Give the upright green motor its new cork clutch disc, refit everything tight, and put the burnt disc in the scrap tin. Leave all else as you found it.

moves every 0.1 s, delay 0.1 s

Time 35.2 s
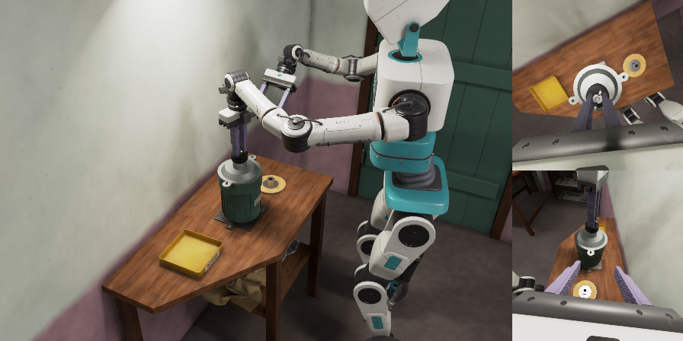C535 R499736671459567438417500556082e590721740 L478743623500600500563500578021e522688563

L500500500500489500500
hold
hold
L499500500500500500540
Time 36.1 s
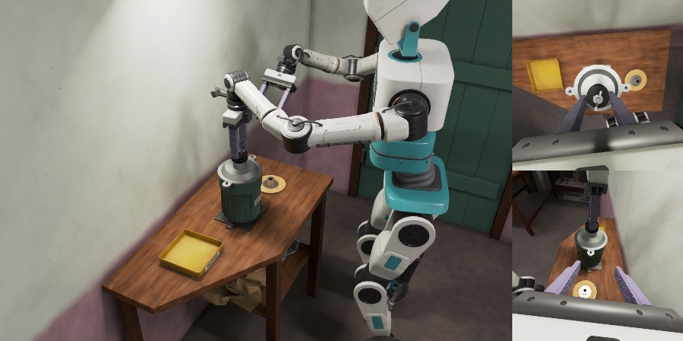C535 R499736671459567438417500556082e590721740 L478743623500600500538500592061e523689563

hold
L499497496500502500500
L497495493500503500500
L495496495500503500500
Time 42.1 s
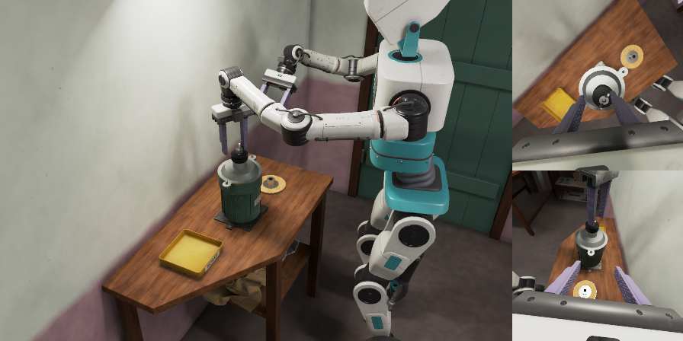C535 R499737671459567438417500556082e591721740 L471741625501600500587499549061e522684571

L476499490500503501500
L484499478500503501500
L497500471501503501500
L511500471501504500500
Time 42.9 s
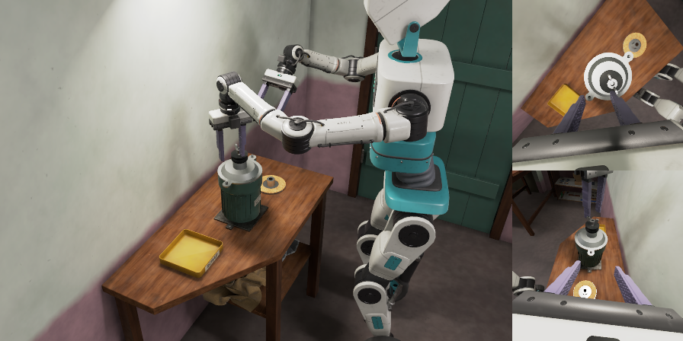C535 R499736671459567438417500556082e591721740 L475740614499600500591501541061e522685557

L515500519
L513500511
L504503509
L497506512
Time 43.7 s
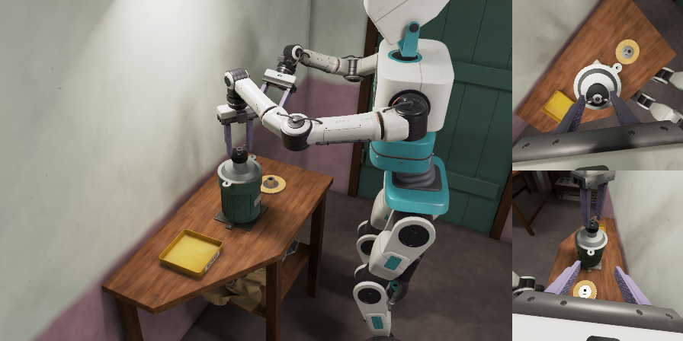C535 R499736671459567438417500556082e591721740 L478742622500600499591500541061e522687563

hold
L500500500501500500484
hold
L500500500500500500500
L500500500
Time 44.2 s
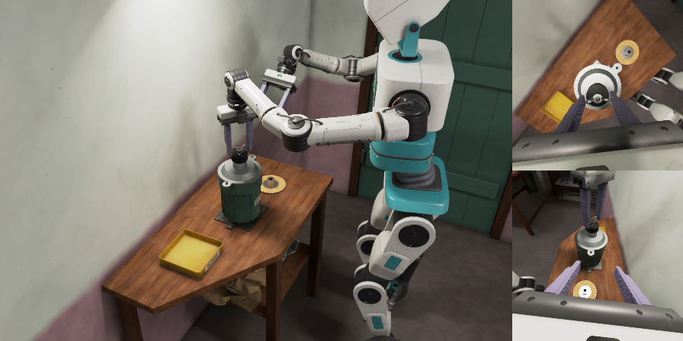C535 R499736671459567438417500556082e591721740 L478742622500600500591500541061e522687563

hold
hold
hold
L500498500
L500497500
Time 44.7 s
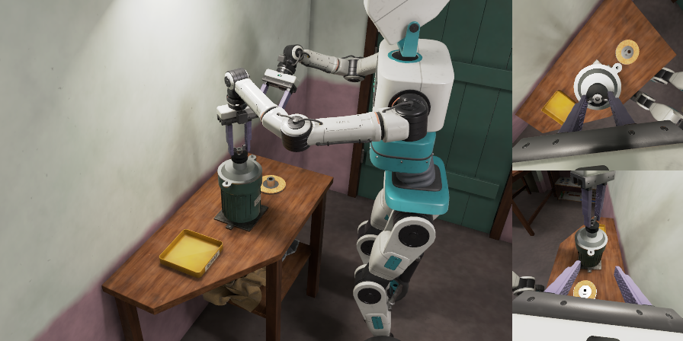C535 R499737671459567438417500556082e591721740 L478742622500600500591500541049e522687563

L500496500
L500496500
L500497500
hold
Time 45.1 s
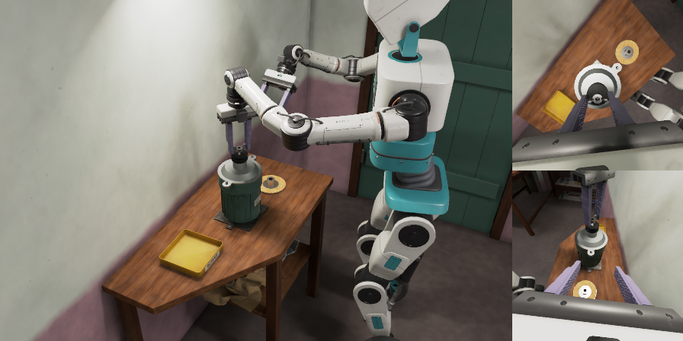C535 R499737671459567438417500556082e591721740 L478740622500600500591500541049e522686563

hold
L500493500
L502485499
L512482497
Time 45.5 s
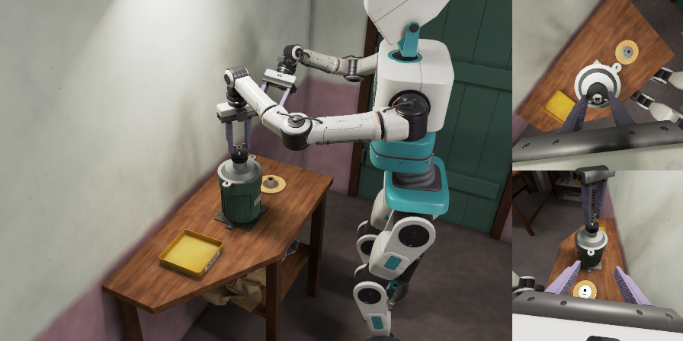C535 R499737671459567438417500556082e591721740 L478739622500600500591500541049e522686563

L523486493e500490481
L535497490e502489470
L544510487e504496466
L547517486
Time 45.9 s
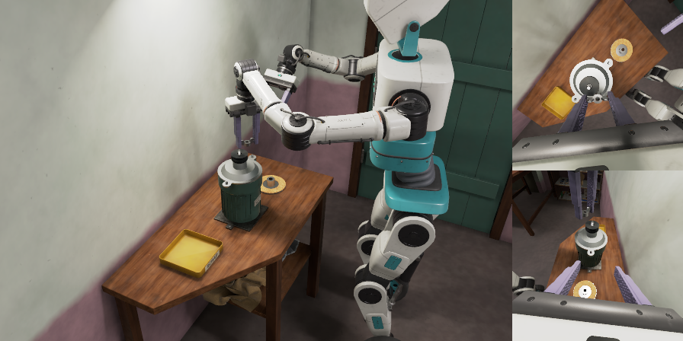C535 R499736671459567438417500556082e591721740 L488734620499600500591501541049e522682555

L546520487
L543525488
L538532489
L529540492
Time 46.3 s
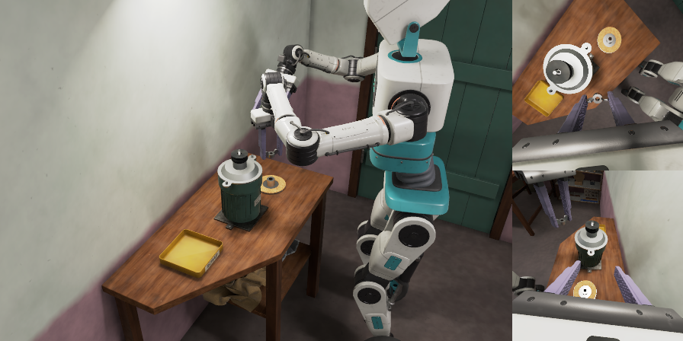C535 R499736671459567438417500555082e590721740 L508743614499600500591501541049e526686542

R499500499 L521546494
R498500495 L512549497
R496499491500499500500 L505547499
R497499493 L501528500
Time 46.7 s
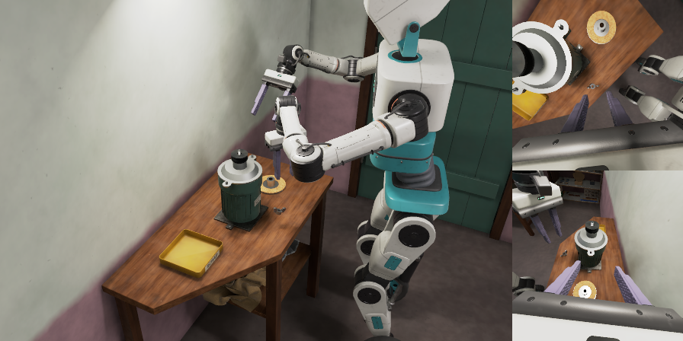C535 R498736670459567438417500555082e589721739 L518765611500600500591500541045e529699537

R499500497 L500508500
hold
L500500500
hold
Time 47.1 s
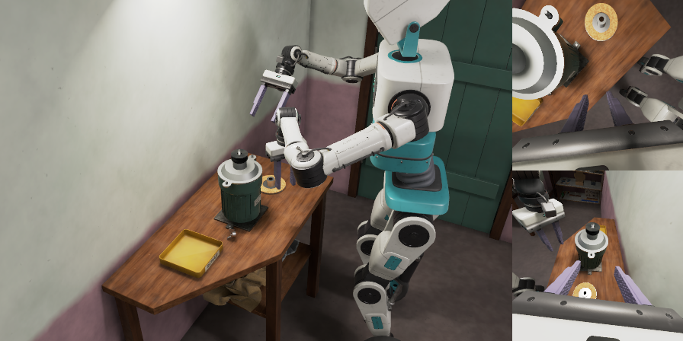C535 R498736668459567438416500555082e588721738 L518770611500600500591500541045e530699537

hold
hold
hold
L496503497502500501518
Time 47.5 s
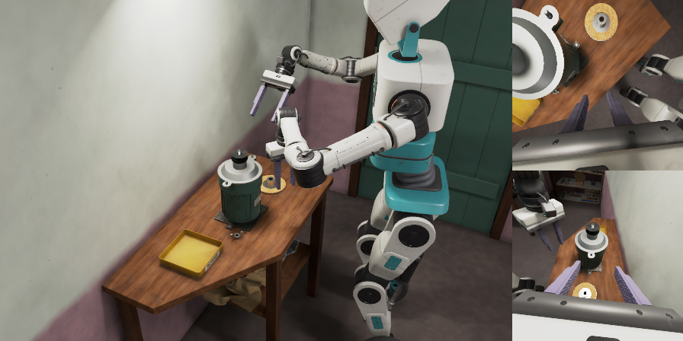C535 R498736668459567438416500555082e588721738 L518770611500600500591500541045e530700537

L491507492505500502500
L485513486509500504500
L479518482512500505500
L475521479514500506500
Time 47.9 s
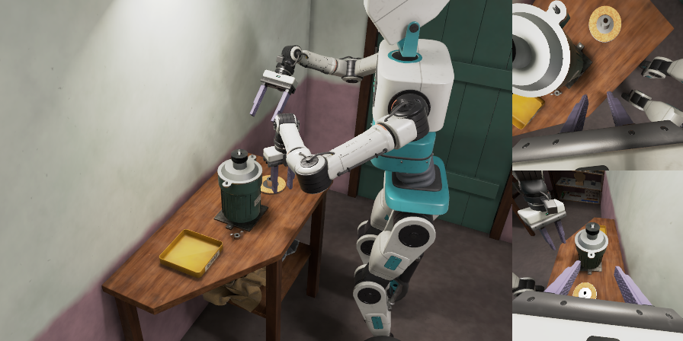C535 R498736669459567438416500555082e588721739 L513774607496599510591500541063e536701526

L473522479515500507500
L471522479516500507500
L470522480516500507500
L468522481516500507500
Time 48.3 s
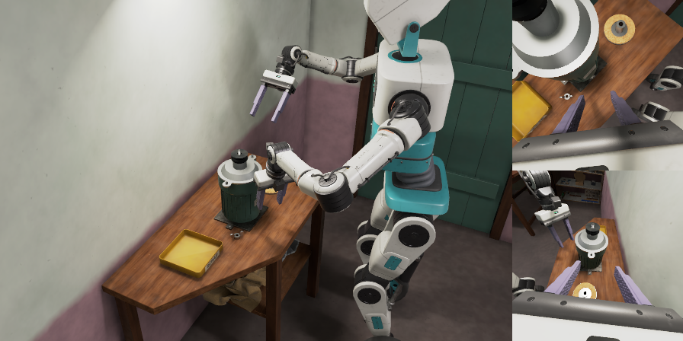C535 R498736668459567438416500555082e588721739 L500784597487594532591499540063e548703512

L467521483516499508500
L466520484516499508500
L467521486515500507500
L470522492512500507500
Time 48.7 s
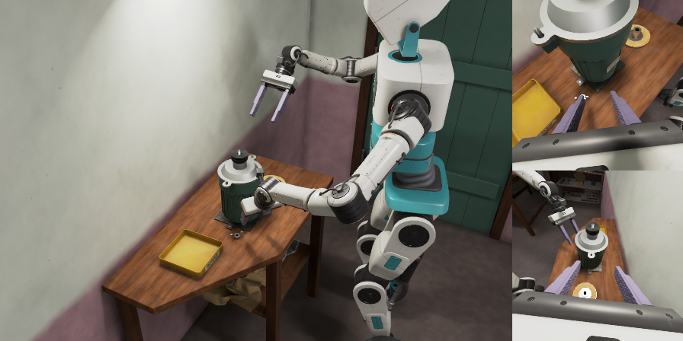C535 R498736668459567438416500555082e588721739 L488792591478583551591499541063e553707509

L476524499509500505500
L485523506505500503500
L492521511
L495517512
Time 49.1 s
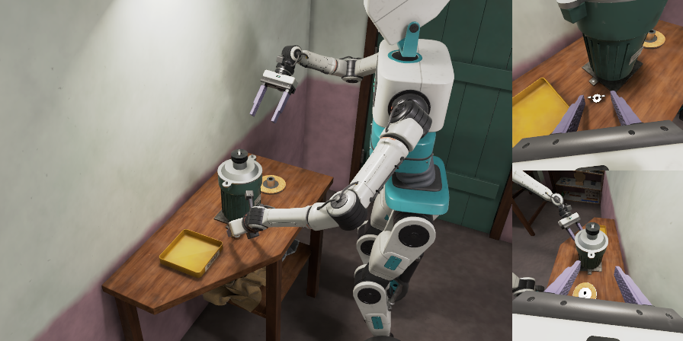C535 R498736668459567438416500555082e588721739 L477802589473573562591499541063e553717515

L496513510
L498508505500500500500
hold
hold
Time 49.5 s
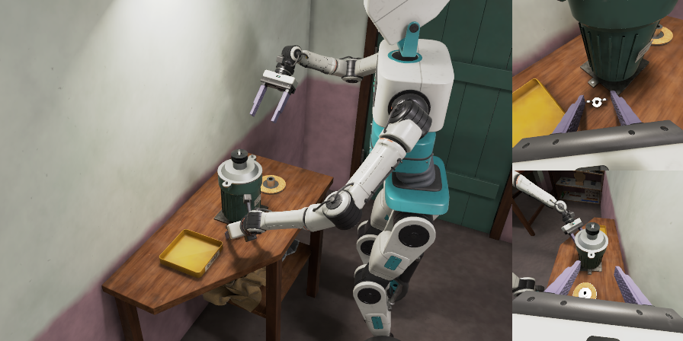C535 R498736668459567438416500555082e588721739 L475808593472573562591500541063e552722520

hold
hold
L500500500500500500482
hold
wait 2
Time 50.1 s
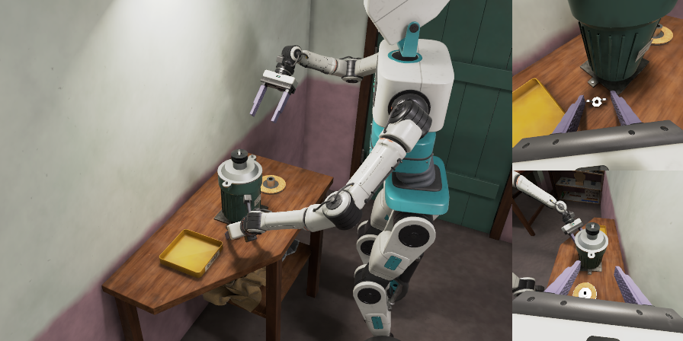C535 R498736668459567438416500555082e588721738 L475808593472573562591500541051e552722520

hold
hold
L500500500
L499500500
L498500499
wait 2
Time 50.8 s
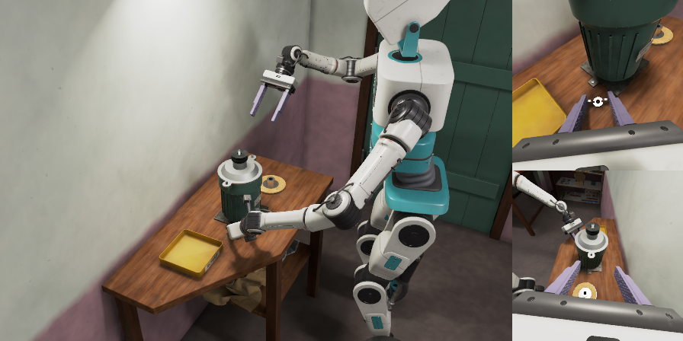C535 R498736668459567438416500555082e588721739 L475808593472573563591500541049e552722521

L499500500
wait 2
R497500493 L501493498
R493499484500499500500 L503485497
R489498472501498500500 L511480498
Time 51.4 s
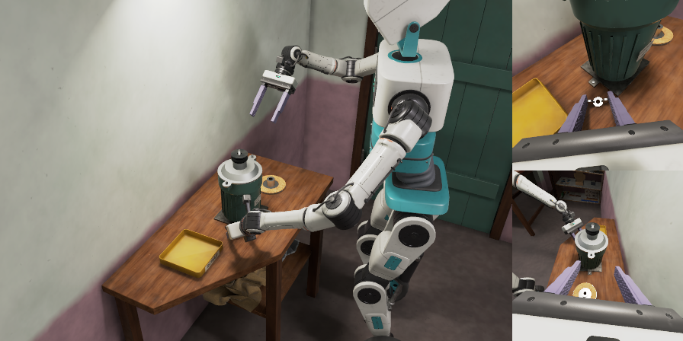C535 R497736667459567438416500555082e587721738 L475807593472573562591500541049e552721520

R485498463501498500500 L522478503
R483498456500498500500 L534482509500499500500
R481498453500498500500 L542489515
R481498452501498500500 L545494520
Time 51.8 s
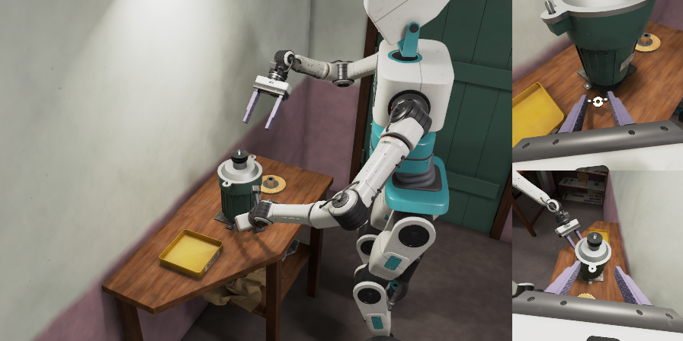C535 R491736652462567437415500552082e576722729 L484799594471573562591501542049e555713511

R481499453501498500500 L544498523501499499500
R483504458500498500500 L543502526
R485511465500499500500 L540506528
R487517474 L535509527
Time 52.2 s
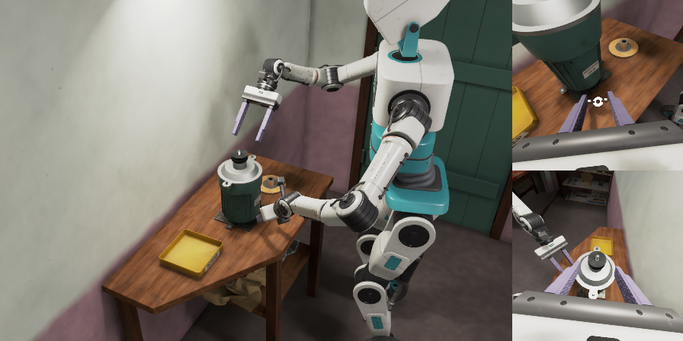C535 R483736631465568436413500549082e564719714 L503798603471573562590500543049e559712507

R490520481 L530512523500499500500
R493520487 L519516515
R495516490 L507519507
R496508495 L501517502
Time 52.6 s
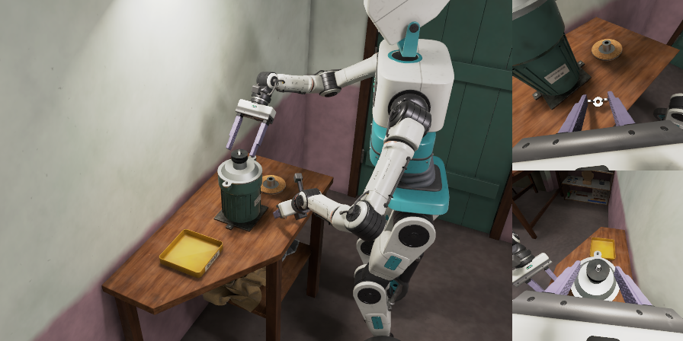C535 R479744622465569436413500549082e561721706 L516803613470573561590500544049e565722510

R499503499 L501512500e499503504
Re501503497 L500506499e498500501
Le499500500
hold
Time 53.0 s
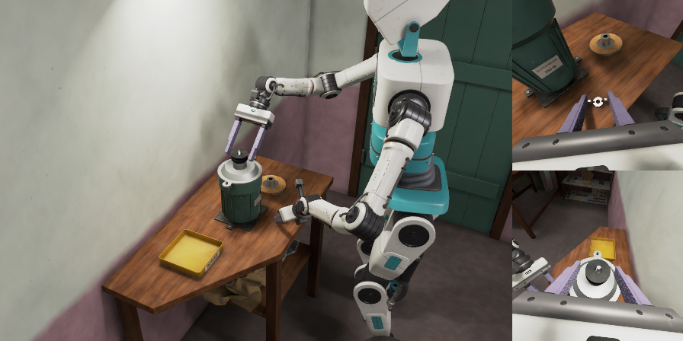C535 R478746621464568436413500549082e561722705 L517808614470573562590500543049e565725512

L500500500
hold
hold
R500500500500499500460 L500500500500500500525
R500500500500499500460
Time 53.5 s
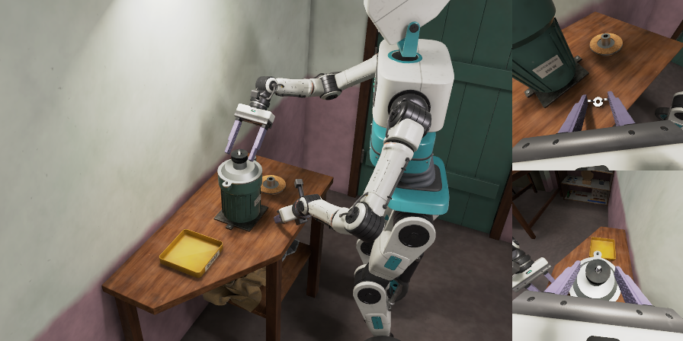C535 R478746621465568436413500549082e561722704 L517808614470573561590500543049e565725512

R500500500500500500460
hold
hold
hold
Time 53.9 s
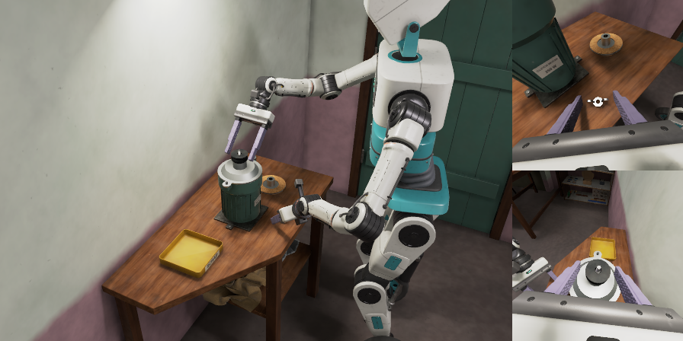C535 R478746621465568436412500548065e561722704 L517808614470573561590500543074e565725512

R500500500500500500460
R500500499500500500490
R500496500500500500490 L500496500
R500488500500500500490 L500489500
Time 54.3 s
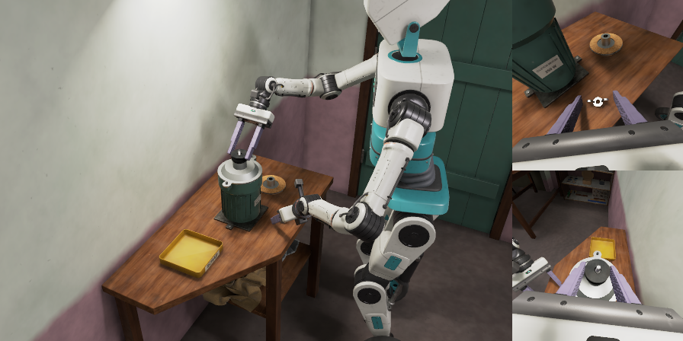C535 R477746621465568436412500548058e561722704 L517808614470573561590500543074e565725512

R500476500 L500477500
R500466501 L500466500
R507467507 L498458500501499500500
R518474516500501500500 L497452501501498501500e496479488
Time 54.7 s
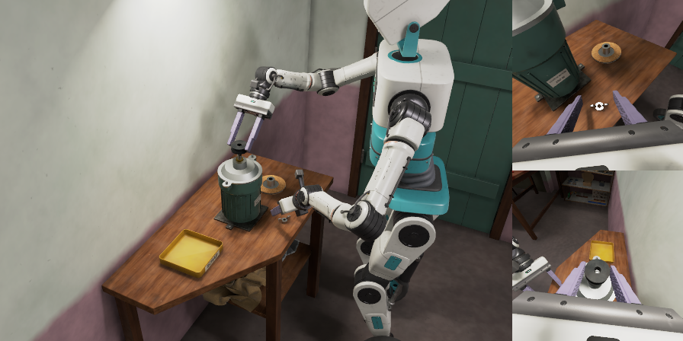C535 R478735621465568436412500548058e559718705 L516796614470573561590500544074e565721509

R528486525499502500500 L496449501501498501500e495478489
R535499532499503500500 L496449501
R539507535 L496449501502499500500
R540509535500502499500 L495448501502498501500
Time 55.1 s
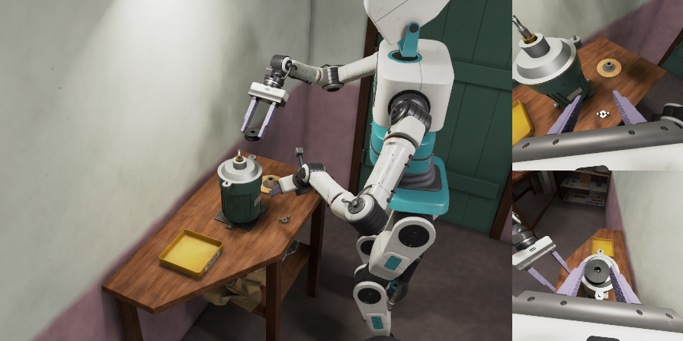C535 R491731633462568437414499552058e565720717 L515774614468572562589500546074e563712504

R539509535500503499500 L493449501502498501500
R539509535500503500500e543509532 L489450501502498501500
R540510536500502500500 L479457502502498501500
R540511536500502499500 L466467503502498501500
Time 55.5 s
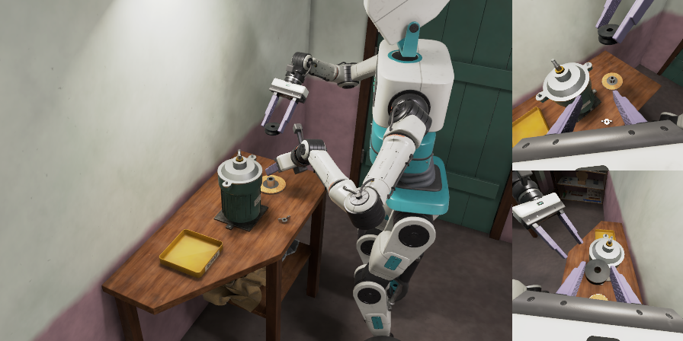C535 R508735649459568439417500555058e583724732 L510751614465569563587500549074e562704501

R537515534500503499500 L456478504e480497513
R535521532500503500500 L451488505501499501500e479501516
R533529530500503500500 L452499507501498501500e480507519
R528536526500503500500 L459508509501498501500e482510520
